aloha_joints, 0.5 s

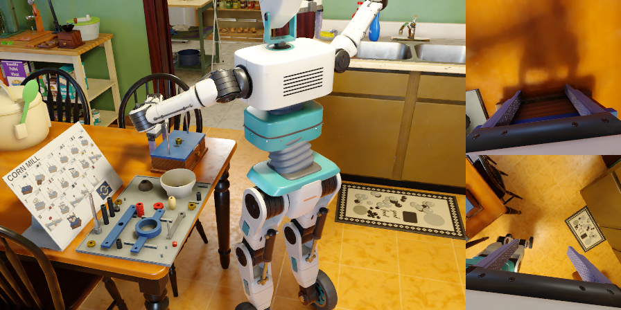R joints -9 128 32 100 -49 100 -152, 366 -352 1215, 0 0 -100, 0 -100 0, 128. L joints 53 51 -68 85 67 -80 74, 491 335 778, 2 1 -100, 67 -74 1, 111. Torso joints 392. Base. Camera -1163 916 1732, 76 -43 -49, -51 -86 -3
[0.930, 0.886, -1.193, 1.486, 1.164, -1.391, 1.295, 0.86, -0.159, 2.230, 0.565, 1.749, -0.856, 1.743, -2.651, 1.00, 0.392, 0.000, 0.000, 0.000]

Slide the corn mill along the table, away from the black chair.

[0.921, 0.876, -1.184, 1.482, 1.228, -1.419, 1.312, 0.86, -0.156, 2.227, 0.564, 1.751, -0.858, 1.744, -2.651, 1.00, 0.392, 0.000, 0.000, 0.000]
